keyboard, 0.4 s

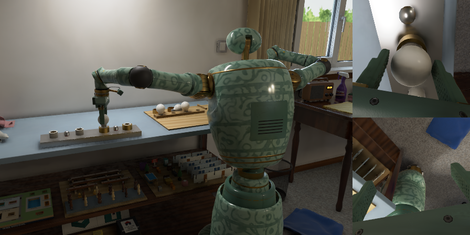R 597 351 1904, -1 100 0, 100 1 -6, 110. L -348 432 1424, -1 100 1, 5 1 -100, 62. Base. Camera 522, 0 28 96, 100 -1 0

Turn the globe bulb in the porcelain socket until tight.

L> w1 q36 l1 x40
